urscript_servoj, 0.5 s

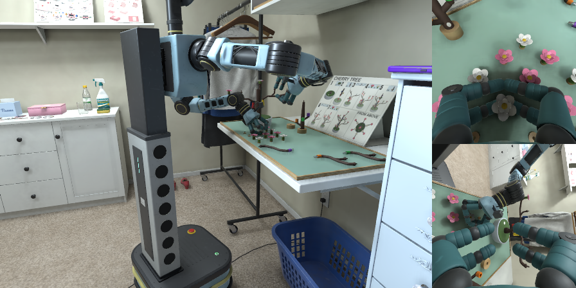R joints 53 82 -62 100 150 -77 -77, 400 -246 1031, -11 90 -42, 23 44 87, 24, tips 19 -20 109, 19 20 109, -19 21 109, -19 -21 109. L joints 27 4 -64 95 25 -57 91, 398 -188 840, 28 -64 -71, -92 -40 -1, 0, tips 19 5 108, 19 -6 108, -19 -11 109, -19 12 109. Torso joints 710. Base. Camera -526 -1061 1168, 56 78 -29, 80 -59 -3
servoj([0.9275, 1.4384, -1.0894, 1.7500, 2.6136, -1.3483, -1.3397]) # right
rq_move(201) # right
set_thumb([0.019, -0.020, 0.109]) # right
set_index([0.019, 0.020, 0.109]) # right
set_middle([-0.019, 0.021, 0.109]) # right
set_ring([-0.019, -0.021, 0.109]) # right
servoj([0.4661, 0.0688, -1.1199, 1.6512, 0.4429, -1.0009, 1.5803]) # left
rq_move(255) # left
set_thumb([0.019, 0.005, 0.108]) # left
set_index([0.019, -0.006, 0.108]) # left
set_middle([-0.019, -0.011, 0.109]) # left
set_ring([-0.019, 0.012, 0.109]) # left
set_torso([0.710])
set_base([0.000, 0.000, 0.0000])

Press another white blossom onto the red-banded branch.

servoj([0.9280, 1.4384, -1.0891, 1.7509, 2.6133, -1.3479, -1.3388]) # right
rq_move(199) # right
set_middle([-0.019, 0.020, 0.109]) # right
set_ring([-0.019, -0.020, 0.109]) # right
servoj([0.5824, 0.1067, -1.0492, 1.9171, 0.5830, -1.3003, 1.5501]) # left
rq_move(254) # left
set_thumb([0.019, 0.005, 0.107]) # left
set_index([0.019, -0.006, 0.107]) # left
set_middle([-0.019, -0.008, 0.108]) # left
set_ring([-0.019, 0.009, 0.107]) # left
